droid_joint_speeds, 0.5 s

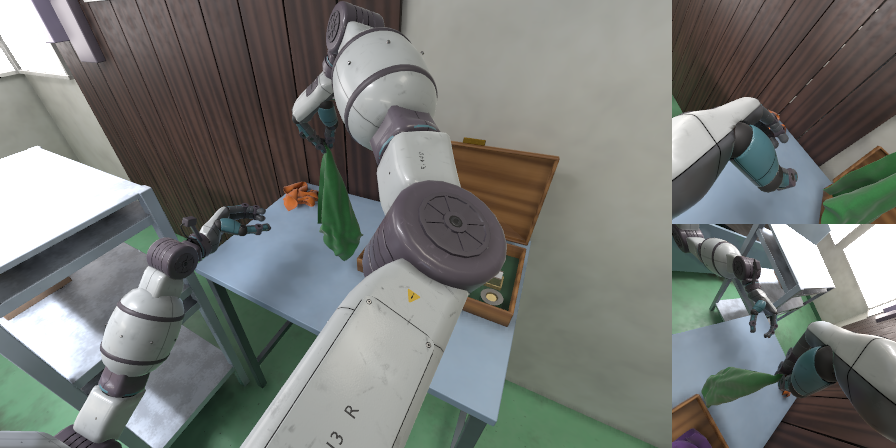R joints 117 8 -66 53 99 -86 -74, 875 111 1245, 34 0 -94, -39 91 -14, 0, tips 18 52 153, 30 62 155, 7 65 154. L joints 31 10 8 122 12 -54 79, 764 281 1032, 76 -58 -29, -60 -80 1, 50, tips 21 -23 153, 30 -92 155, 5 -93 154. Torso joints 475. Base. Camera 289 -304 1554, 65 45 -61, 52 -85 -8

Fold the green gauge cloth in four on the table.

[0.02, -0.09, 0.00, -0.08, -0.02, 0.01, 0.00, 1.00, 0.000, 0.000, 0.000, 0.000, 0.000, 0.000, 0.000, 0.000, 0.000, 0.07, 0.24, -0.05, -0.21, 0.46, 0.17, -0.15, 0.65, 0.000, -0.010, -0.002, 0.000, 0.009, -0.002, 0.000, 0.000, 0.000, -0.001, 0.000, 0.000, 0.000]
